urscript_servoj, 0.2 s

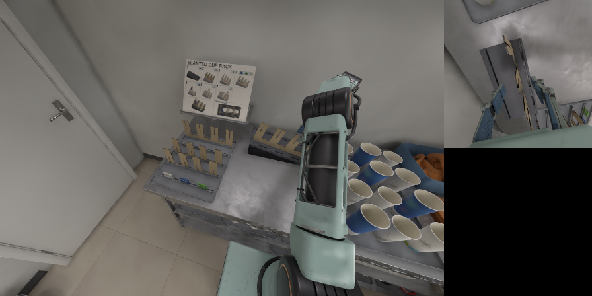R joints -6 58 -40 54 45 82 61, 673 -69 1053, 1 21 -98, -100 -1 -1, 66. Torso joints 433. Base. Head 17 47. Camera -4 158 1570, 65 20 -73, 29 -96 0
servoj([-0.1034, 1.0136, -0.7004, 0.9506, 0.7919, 1.4368, 1.0595])
rq_move(132)
set_torso([0.433])
set_base([0.000, 0.000, 0.0000])
set_head([0.2967, 0.8187])

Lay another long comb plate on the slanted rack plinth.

servoj([-0.1408, 0.9592, -0.7082, 0.9670, 0.7589, 1.4454, 1.0392])
set_base([0.000, 0.000, 0.0001])
